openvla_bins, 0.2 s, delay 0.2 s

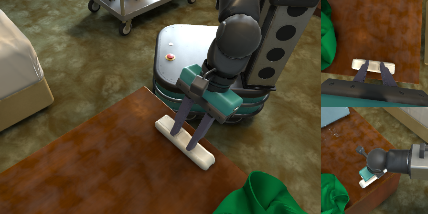R 55 72 619, -30 72 63, -67 -62 40, 42. Camera 561, 3 -63 -78

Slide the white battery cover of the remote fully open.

127 127 129 128 128 128 108
